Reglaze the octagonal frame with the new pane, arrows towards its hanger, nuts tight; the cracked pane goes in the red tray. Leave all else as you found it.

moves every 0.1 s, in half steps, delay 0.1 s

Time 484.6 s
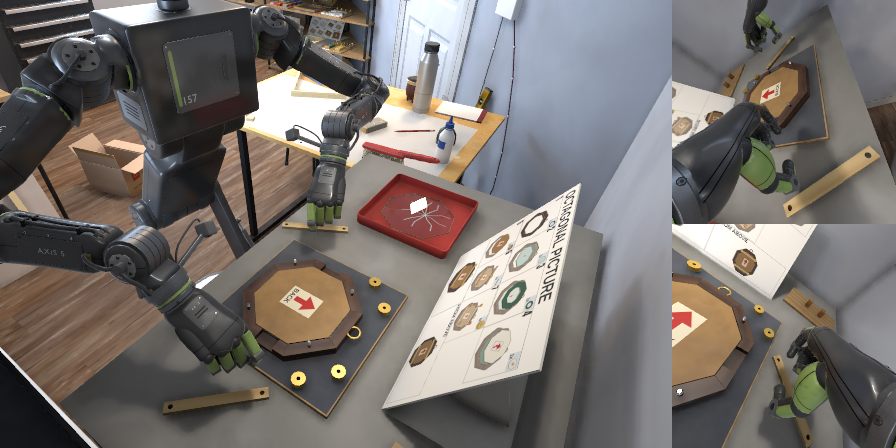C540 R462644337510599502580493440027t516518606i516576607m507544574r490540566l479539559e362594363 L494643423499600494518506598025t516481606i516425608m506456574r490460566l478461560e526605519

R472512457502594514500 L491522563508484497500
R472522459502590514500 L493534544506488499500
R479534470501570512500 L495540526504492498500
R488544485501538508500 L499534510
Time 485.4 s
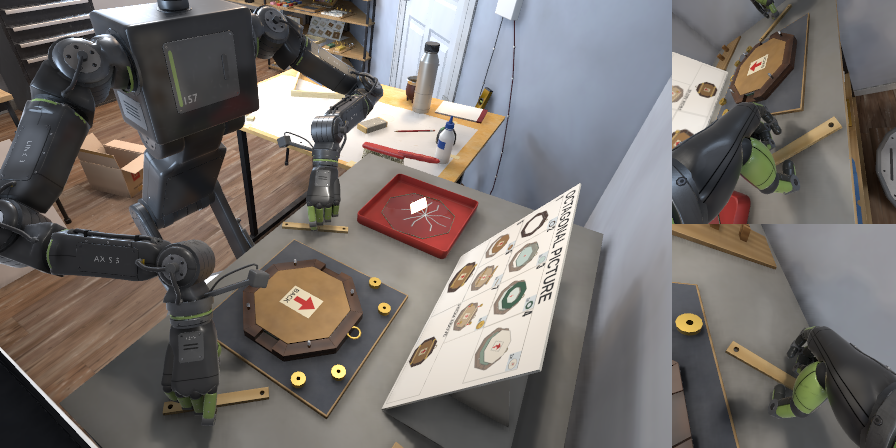C540 R455655326499600501517501401027t516518606i516576607m507544574r490540566l479539559e375605366 L493654436501600501506499600025t516481606i516425608m506456574r490460566l478461560e523608530

hold
R500522502t500504500i500495500 L500524502t500495500i500505500
R500544500500498500500 L500546502498502500500
R500536502i501495500 L500536502i501505500
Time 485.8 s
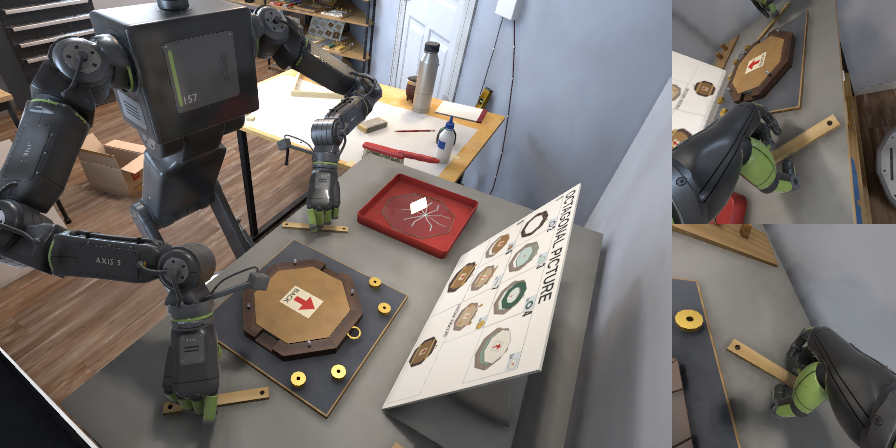C540 R455658327499600501517501401024t516520606i516573607m507544574r490540566l479539559e375605366 L493657436501600501506499600022t516479606i517427608m506456574r490460566l478461560e522608531

Rt501502500i501496500
hold
Rt500497500i500500501
Rt500507498i501491497m500500499r500501499l500500499 Lt501493498i501509497m500500498r500500499l501500499
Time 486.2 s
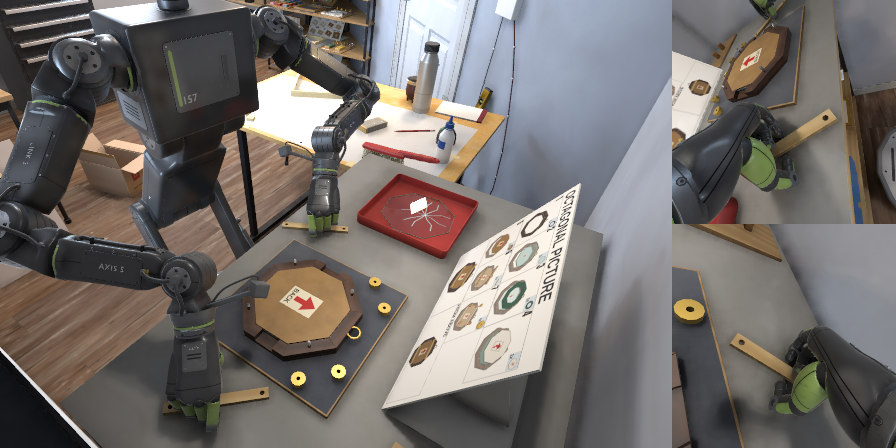C540 R455661327499600500518500402018t517523606i518569607m507544574r490540566l479539559e376607367 L493660436501600500507500600018t516476606i517431607m506456574r490460566l478461560e521610531

Rt501515495i502485494m500500497r500500497l500500497 Lt502486495i503515493m500500497r500500497l501500497
Rt501513496i502488495r500500497 Lt501488496i502513495m500500497
R498494500t501507499i501494499m500500497r500500497l501501497 L498494500t501493498i501506499m500500497r500500497l501499497
R498488500t500502500i500498501m500500497r500500497l501501498 L498490500t500498500i500502501m500500497r500500497l501499497
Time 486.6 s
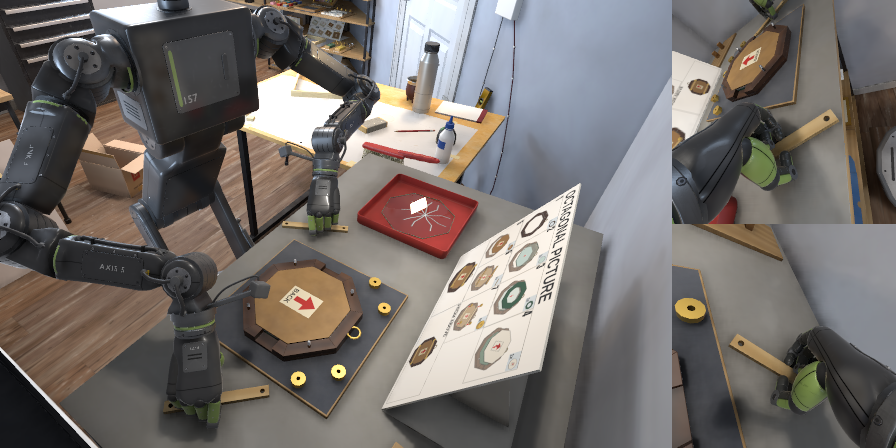C540 R455661327499600501518501402007t517530604i519560604m507544571r490540563l478540556e376607367 L493660436501600500507500600007t517469605i519439605m506456571r490460563l479461557e521610531

R500482502t500499501i500501502m500500497l501501498 L500484502t500502500i500499501m500500497
R500480502m500500497r500500497l500500498 L500480502m500500497r500500497l500500498
R500478502t500502500i500497500m500500497l500500498 L500478502t500498500i500503500m500500497r500499497l500500498
R500476502m500500497r500501498l500500498 L498478502m500500497
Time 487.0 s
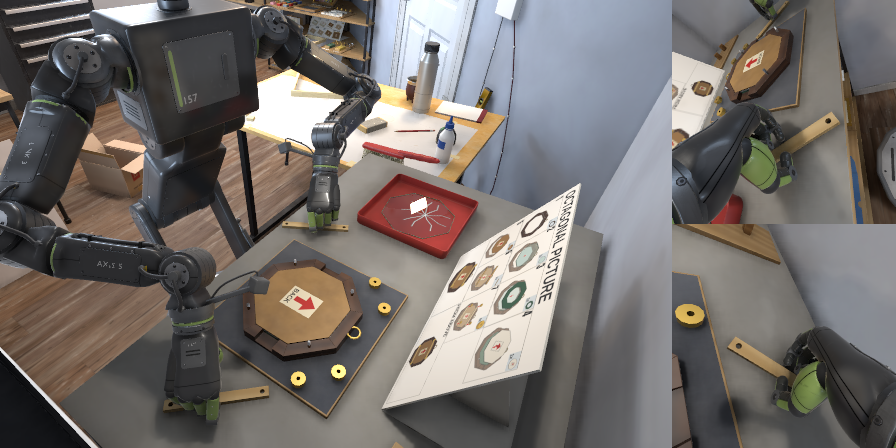C540 R455658327499600501518501402008t517529606i519561607m507544567r490540560l479541554e375606367 L493657436501600500507500600008t517471605i519438606m506456567r490460560l479460554e522609531

R500476502l500501498e499486492 L500478502r500499498l500499499
R498478502t500504501i500497502m499500508r500500507l500498507 L500478502t500496501i500503502m500500509r500501507l500501507
R498484502t500504501i500497502 Lm500500509
Rt500504501i500496501 L498494502t500497501i500503501
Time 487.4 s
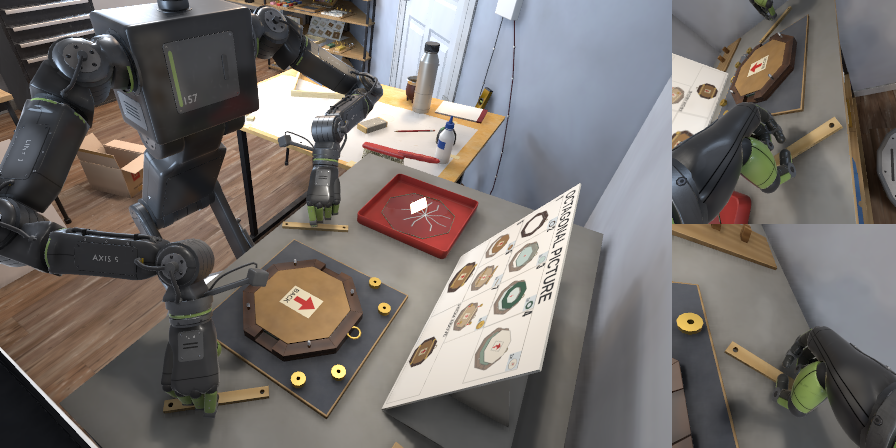C540 R455654327499600500518501402002t517533606i519557608m506543570r490540562l479539556e375604365 L493653436501600500507500600001t517466606i519443607m506457570r490460562l479461556e523608531

Rt500503500i500495500 Lt500497500i500505500
Rt500503500m500500501r500500501 Lt500497500i501505500
Rt501500500i500499500 Lt500499500i500502500
Rt500488501i498516499 Lt499512500i498485499
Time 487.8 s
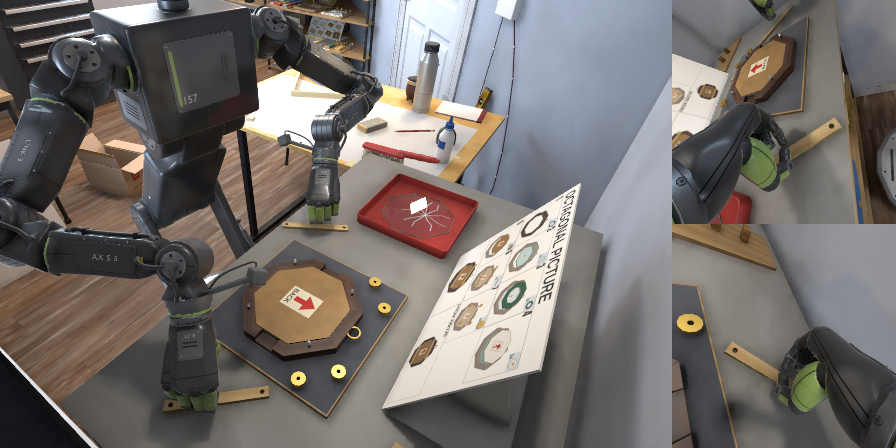C540 R455654327499600501518501402000t517537607i519553608m506543574r490540566l478539560e375604365 L493653436501600500507500600000t517463606i519447608m506456574r490460566l478461560e523607531

hold
Lt500510500
Rt500497499 Lt500503500
hold
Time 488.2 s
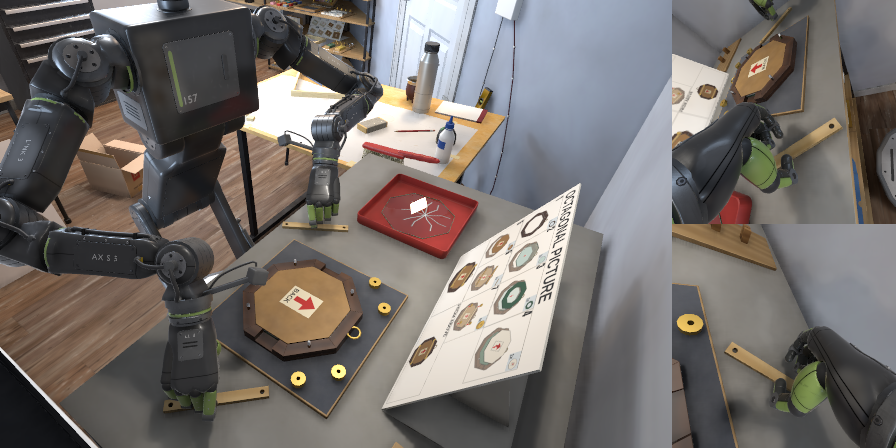C540 R455654327499600501518501402016t517525607i517569608m506543574r490540566l478539560e375604365 L493653436501600500507500600015t517475606i517432607m506456574r490460566l478461560e523607531

Rt500500499
R498508504 L500510504500498500500
R497526506500502500500 L501528506500496500500
R497536506 L499536506500496500500
R498532504 L500530504
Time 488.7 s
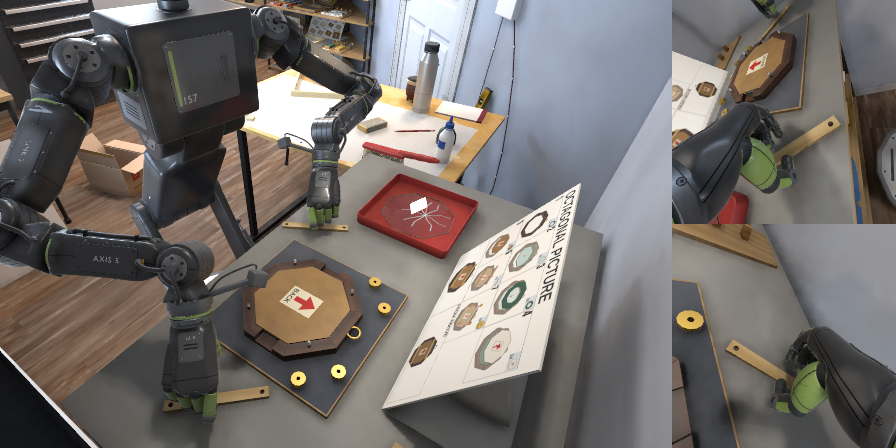C540 R455656327499600501517501401016t517525606i517569608m506543574r490540566l478539560e375605366 L493656436501600500505500600015t517475606i517432607m506456574r490460566l478461560e522608531

R498520502498500500500 L500518502
L498508502
Li500499501
R500500502
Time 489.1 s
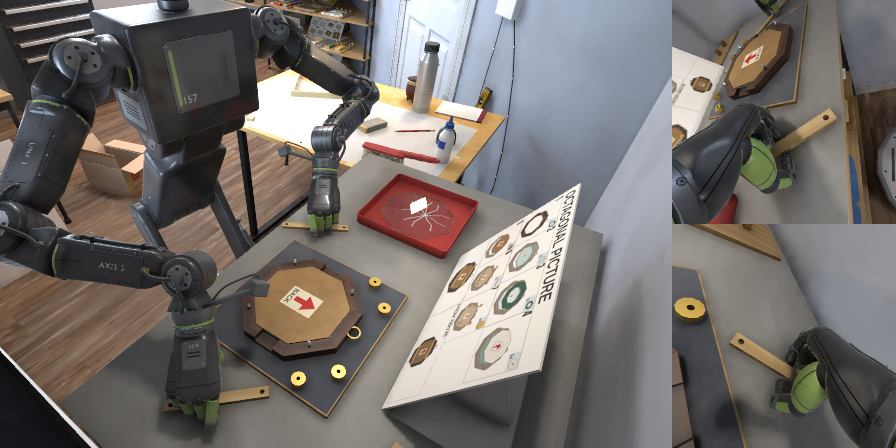C540 R455661327499600500517500401016t517525606i517569607m506543574r490540566l478539560e375607367 L493660436501600500505500600015t517474606i517432607m506456574r490460566l478461560e521610532

Rt500501500i500499501 Lt501499500i500500501
Rt500505500i500496501 Lt501495500i500504501
hold
Ri500495500 Li500504500
Ri500495500 Li500504500
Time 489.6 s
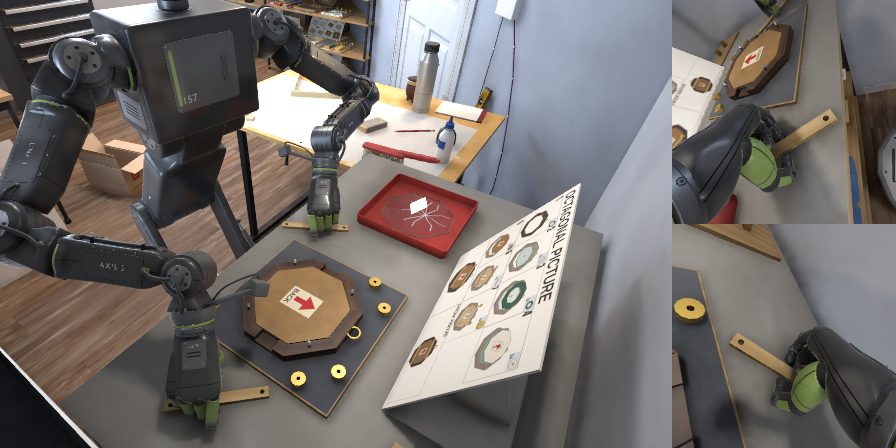C540 R455661327499600500517500401011t517529606i517566608m506543574r490540566l478539560e375607367 L493660436501600500505500600010t517471606i517435607m506456574r490460566l478461560e521610532

Rt500501500 Lt500499500i500504500
Rt500496500i501496500 Lt500503501i501504501
Ri501496500 Li501504501
Ri501496500 Lt500499500i500501500l500500499
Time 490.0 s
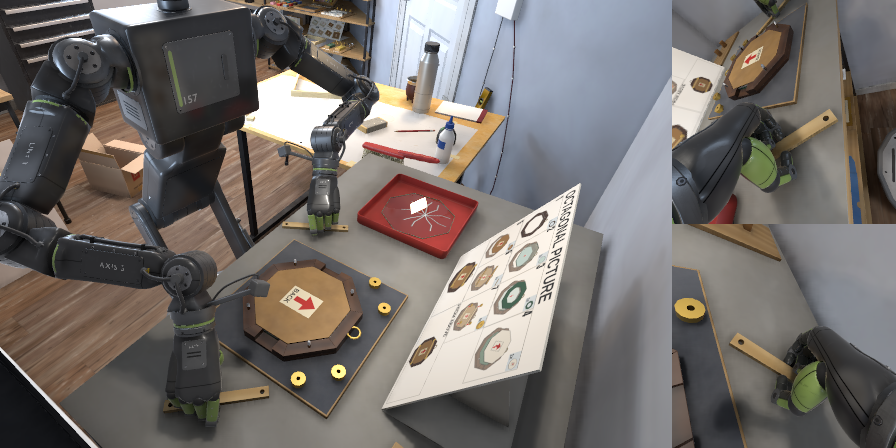C540 R455661327499600500517500401008t517530606i518562607m506543574r490540566l478539560e375607367 L493660436501600500505500600007t517470606i518438607m506456574r490460566l478461560e521610532

Ri500496501 Lt500496499i500502499m500500497r500500498l501500497
Ri500496501 Lr500500497
Ri500496500 Lt500496499i500503499m500500497r500500497l501499497
Rt500501500i500499500 Lm500500497r500500497l501500497
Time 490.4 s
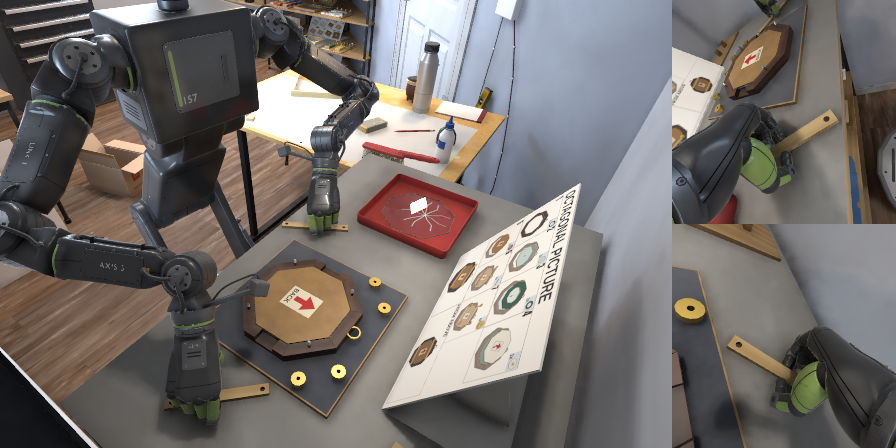C540 R455661327499600500517500401009t517526606i519558608m506543574r490540566l478539560e375607367 L493660436501600500505500600006t517469606i518439607m506456572r490460564l479461558e521610532

Rt500503499i500498499m500500499r500500499l500501499 Lm500500497r500500497l500500498
Rt500505499m500500497r500500497l501500497 Lm500500497r500500497l500500498
Ri500497499l501501497
Rm500500497r500500497 Lm500500497r500499498l500499498
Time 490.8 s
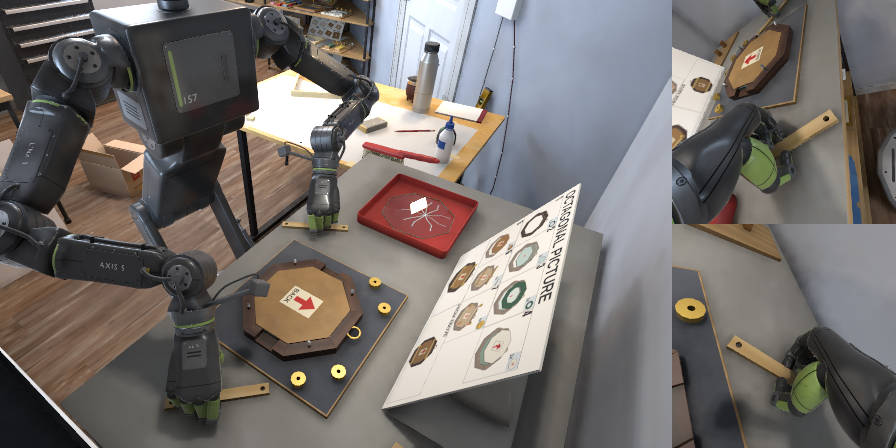C540 R455661327499600500517500401007t517528606i518557608m506543573r490540565l479539559e375607367 L493660436501600500505500600006t517468606i518439607m507456568r490460560l479461555e521610532

Ri501495498m500500497r500500497l501500497
Rm500500497r500500497l500500498
Lm500499499r500499499l500499499
Rm500500497r500501497l500501498
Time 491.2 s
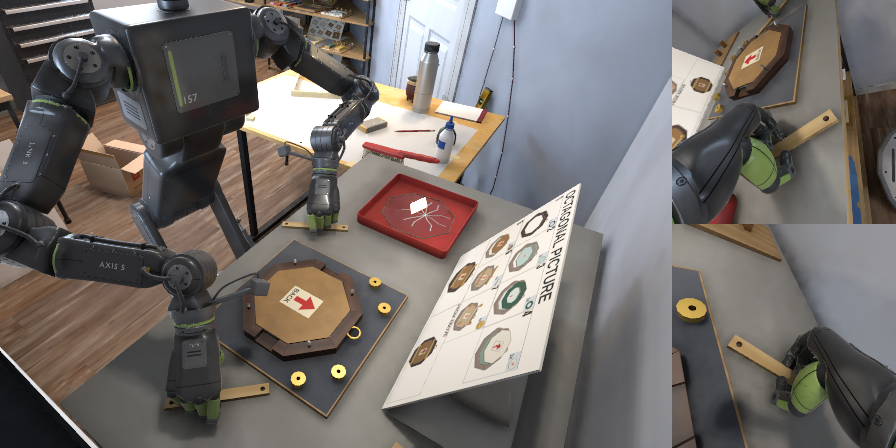C540 R455661327499600500517500401007t517529607i518558608m506543569r490540562l479539556e375607367 L493660436501600500505500600006t517468606i518439607m507456565r490460559l479460553e521610532

R498500500 L500500502
R498498500 L500498502r499499499
Rm500501498r499501499l500501499 L500496502
R500494500 L500494502
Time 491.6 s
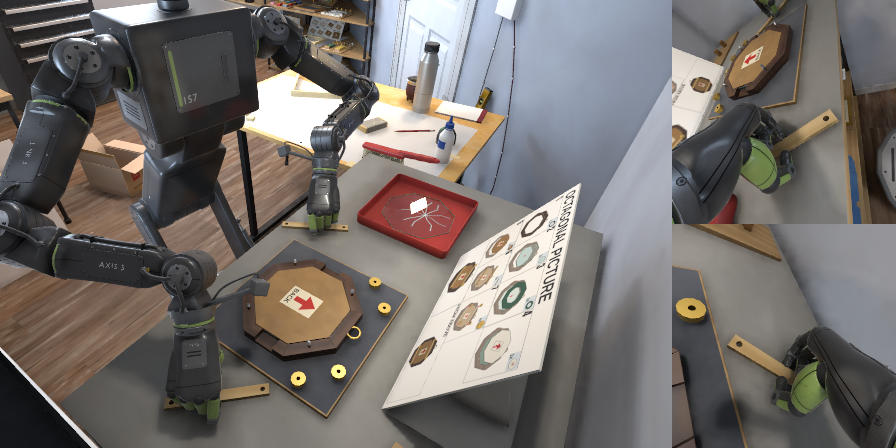C540 R455661327499600500517500401007t517529607i518558608m506543566r491541559l479540553e375607367 L493660436501600500505500600006t517468606i518439607m507455565r490459558l478459552e521610532

R500492502 L500492502i501505498
R500488502 L500490502
R498484502 L498484502
R498480502 L498480502
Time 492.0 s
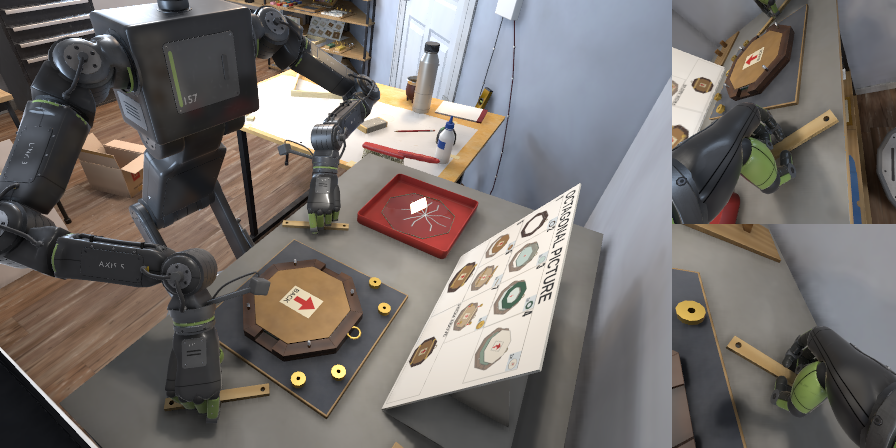C540 R455659327499600500517500401007t518529607i518558608m506544564r490542558l478541553e375606367 L493658436501600500505500600006t517468606i518439608m507455565r490458557l478459552e521610532

R500478502 L500480502
R500476502 L500478502
R500476500 L500476502
R498480500 L500482502
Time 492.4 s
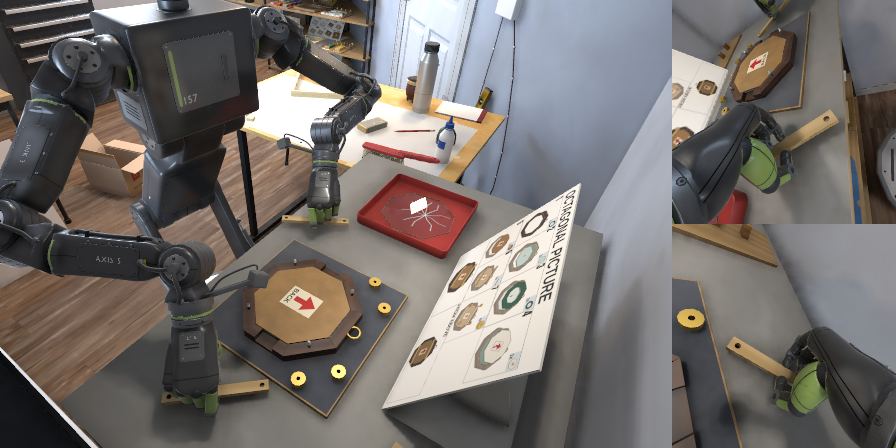C540 R455655327499600500517500401007t518529607i518558608m506544564r490542558l478541553e375605366 L493654436501600500505500600006t517468606i518439608m507455565r490458557l478459552e522609532

R498490502 L500492502
hold
hold
R499470510500494500500 L507468489500492500500
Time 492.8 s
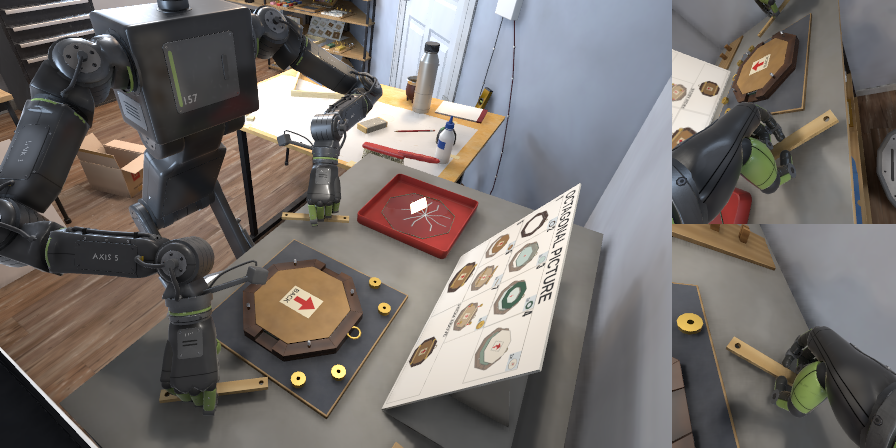C540 R455654327499600500517500401007t518529607i518558608m506544564r490542558l478541553e375604365 L493653436501600500504500600006t517468606i518439608m507455565r490458557l478459552e523608531

R496446520502486498500 L521444472500482500500
R489452545502464496500 L545454440500462500500
R486476573504444496500e432468497 L564480410500444500500
R498490592504440496500 L566492392500436500500
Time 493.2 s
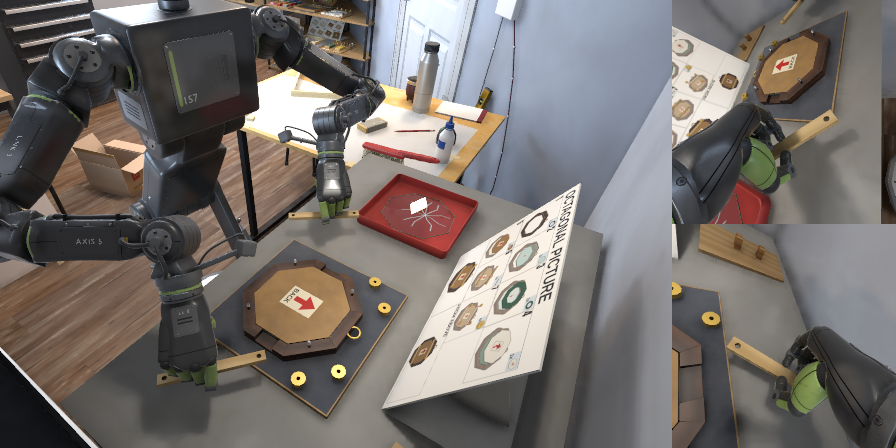C540 R454646334501600501535501406007t518529607i518558608m506544564r490542558l478541553e370601365 L500645427500600500484500599006t517468606i518439608m507455565r490458557l478459552e524608524

R517494602505446494500 L555496383498436500500e479520373
R535498604504456496500 L527498378498444500500e469512362
R545498603502466496500 L502498371498454498500
R547498602502470498500 L488498370498460498500
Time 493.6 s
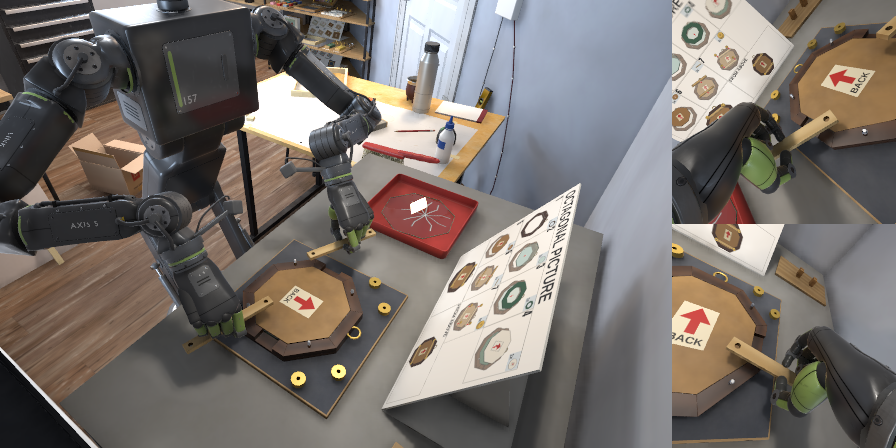C540 R459645355503600504566502425007t518529607i518558608m506544564r490542558l478541553e364599365 L509644402499600500444499583006t517468606i518439608m507455565r490458557l478459552e519612498

R546498599502472498500 L484496372498460498500
R544496593502472498500 L481496377498462498500e430460366
R541500585502476498500 L482498385498466498500e437434377
R530508562502482498500 L489508414498474498500e448434406
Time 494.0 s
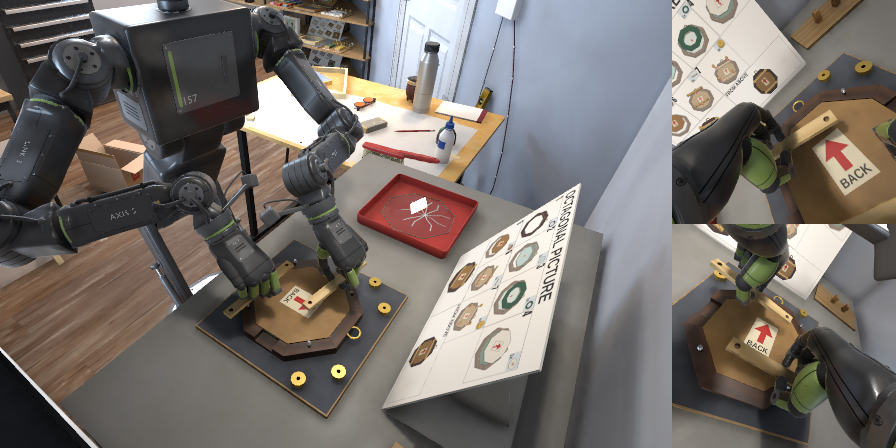C540 R469645375503600507580502440007t518529607i518558608m506544564r490542558l478541553e373605366 L505644374499600500423499564006t517468606i518439608m507455565r490458557l478459552e505608468

R520516542502488498500 L494516443498482498500e456452437
R510514523 L499514472498490498500
hold
hold
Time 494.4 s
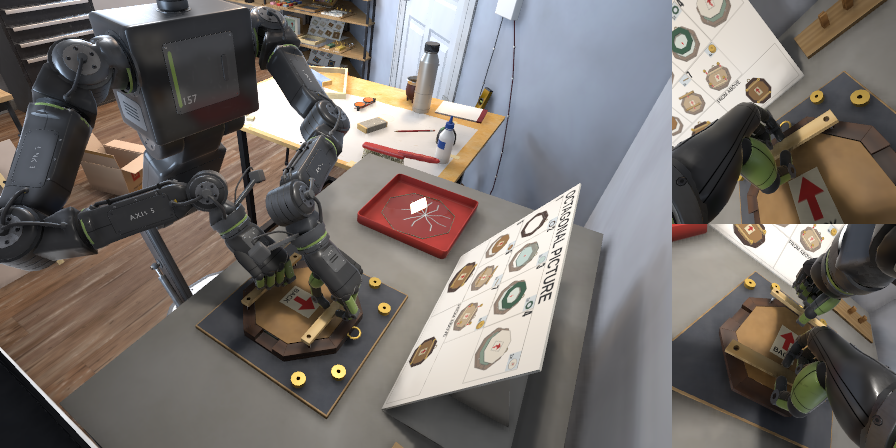C540 R473648382503600508584502446007t518529607i518558608m506544564r490542558l478541553e378609368 L503647363500600500416500555006t517468606i518439608m507455565r490458557l478459552e496598454

L500498504498500500500
hold
hold
hold
R500504500509498493500 L500502504500498498500
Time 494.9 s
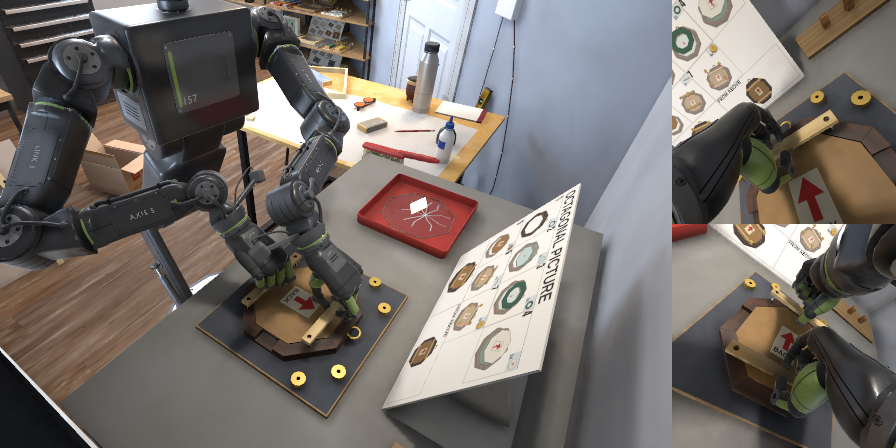C540 R473648382503600508584502446007t518529607i518558608m506544564r490542558l478541553e378609368 L503647363501600499416501555006t517468606i518439608m507455565r490458557l478459552e496598454

R500510498515498488500 L498506504e498492496
R498510498513500489500 L498506504e500490496
R498506502 L500504502500500498500e500490496
R500502502 Le500490496
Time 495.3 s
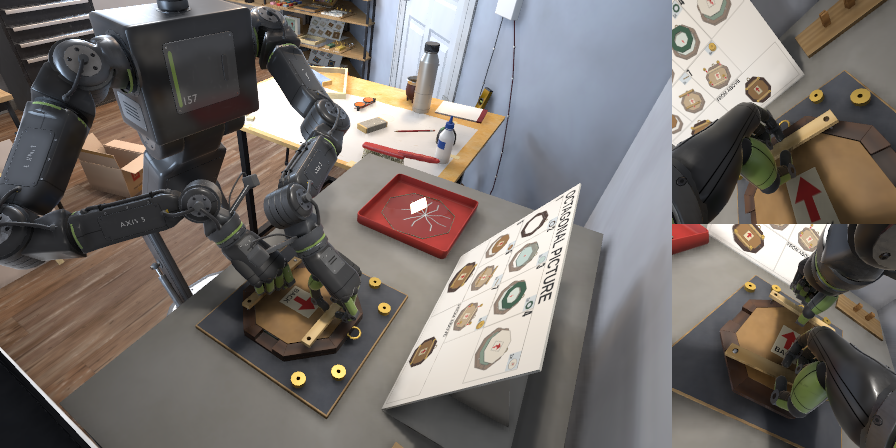C540 R473650382509598516585501447007t518529607i518558608m506544564r490542558l478541553e373609368 L503648363502600499416502554006t517468606i518439608m507455565r490458557l478459552e496597454

R502502502 L502502502
R500502502 L502500504e502492498
R498502504 L498502504e502490498
R498504504 L498502504e500492496
